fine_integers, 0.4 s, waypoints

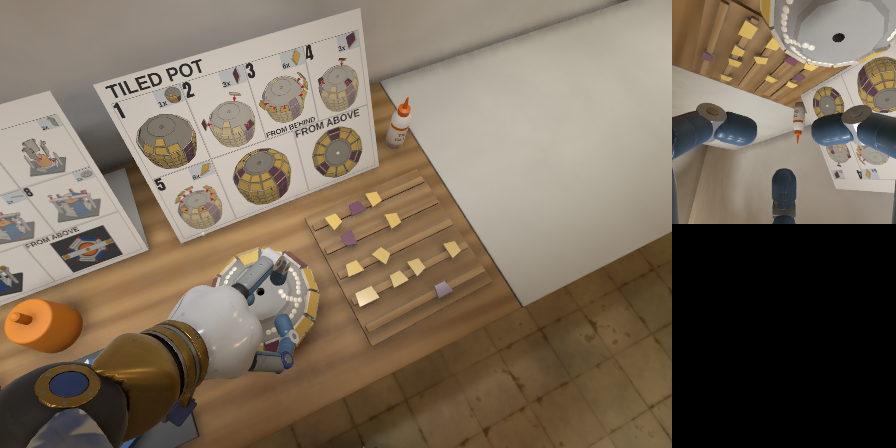R 529 -60 250, 27 -58 -77, 96 14 24, 41, tips 0 -28 132, 25 14 132, -25 15 132. Base. Camera 409 -57 713, 34 -22 -91, -44 -90 5
52855,-6033,24990,16984,18062,-3274,4126,0,-2844,13241,2467,1445,13239,-2493,1451,13231,0,0,0

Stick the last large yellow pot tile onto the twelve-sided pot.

52456,-13638,23990,11757,24652,-4322,4145,0,-2856,13219,2521,1407,13327,-2507,1372,13316,-29,-71,1
